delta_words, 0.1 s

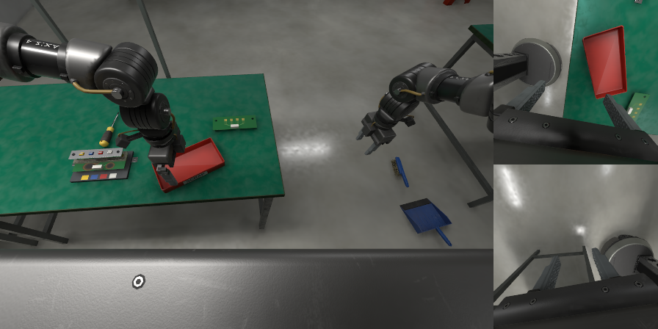R 447 650 464, 0 100 0, 21 0 -98, 60. L -202 516 303, -1 100 0, 0 0 100, 110. Base. Head 0 60. Camera 1529, 0 87 50, 100 0 0

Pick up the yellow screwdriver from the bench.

R left 1 away 2 tipaway 0 L left 1 down 1 away 1 tipaway 0 B505500520
